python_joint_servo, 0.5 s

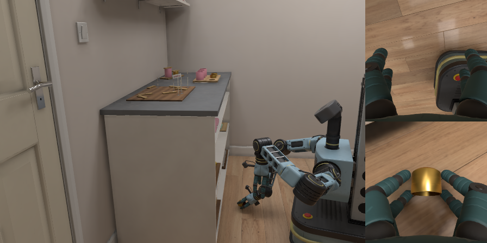R joints 79 22 -147 81 -164 53 53, 556 -253 28, 70 -24 -67, -32 -95 0, 44, tips 19 -30 131, 19 30 131, -19 32 131, -19 -31 131. L joints 144 75 -116 124 -65 104 -41, 349 290 450, 0 0 -100, 0 -100 0, 112, tips 19 66 131, 19 -66 131, -19 -66 131, -19 66 131. Torso joints 28. Base. Camera 133 1652 1171, 39 -88 -27, -92 -40 -4
right.servo_j([1.379, 0.381, -2.560, 1.418, -2.866, 0.920, 0.920])
right.gripper.move(0.044)
right.move_thumb(0.019, -0.030, 0.131)
right.move_index(0.019, 0.030, 0.131)
right.move_middle(-0.019, 0.032, 0.131)
right.move_ring(-0.019, -0.031, 0.131)
left.servo_j([2.505, 1.308, -2.030, 2.165, -1.128, 1.813, -0.713])
left.gripper.move(0.112)
left.move_thumb(0.019, 0.066, 0.131)
left.move_index(0.019, -0.066, 0.131)
left.move_middle(-0.019, -0.066, 0.131)
left.move_ring(-0.019, 0.066, 0.131)
torso.move(0.028)
base.move(0.000, 0.000, 0.000)

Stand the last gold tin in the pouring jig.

right.gripper.move(0.023)
right.move_thumb(0.018, -0.025, 0.131)
right.move_index(0.019, 0.026, 0.131)
right.move_middle(-0.019, 0.023, 0.131)
right.move_ring(-0.019, -0.023, 0.131)
